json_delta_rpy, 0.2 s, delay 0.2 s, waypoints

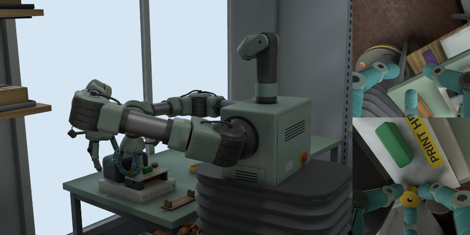R 571 7 104, 19 -9 -98, -36 92 -15, 23, tips 0 -20 146, 15 9 145, -19 9 146. L 510 217 196, 0 0 -100, 99 -11 0, 36, tips 0 26 147, 22 -13 146, -22 -13 147. Base. Camera -575 1279 658, 58 -79 -20, -81 -59 -3

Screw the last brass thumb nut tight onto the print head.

{"right": {"position": {"x": 0.0, "y": -0.2, "z": -0.3}, "rotation": {"roll": 0.0, "pitch": -0.1, "yaw": 0.0}, "grip": 0.17, "thumb": {"thumb_x": 0.0, "thumb_y": -1.4, "thumb_z": 0.0}, "index": {"index_x": 1.4, "index_y": 0.4, "index_z": -0.2}, "middle": {"middle_x": -1.6, "middle_y": 0.5, "middle_z": 0.0}}, "left": {"position": {"x": -0.2, "y": -0.4, "z": 0.1}, "thumb": {"thumb_x": 0.0, "thumb_y": -0.1, "thumb_z": 0.0}, "index": {"index_x": 0.1, "index_y": 0.0, "index_z": -0.1}, "middle": {"middle_x": -0.3, "middle_y": -0.2, "middle_z": 0.1}}, "base": {"forward": -0.4, "left": 0.3, "turn_left": 0.0}}
